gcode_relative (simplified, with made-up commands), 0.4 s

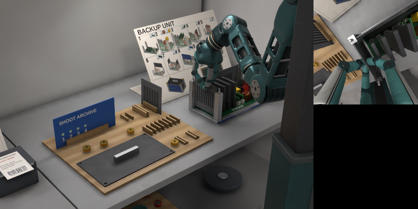R 481 115 127, 6 6 -100, -53 -84 -8, 0, tips 0 -6 151, 9 5 150, -5 3 152. Base. Camera -926 557 816, 87 -17 -46, -19 -98 -1

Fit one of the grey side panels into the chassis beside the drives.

G91 G1 X0.0 Y0.8 Z-14.7 A0.0 B0.0 C0.0 S15.3
M100 (thumb) 0.0 -3.9 3.9
M100 (index) 4.9 2.9 5.9
M100 (middle) -3.9 2.0 5.9
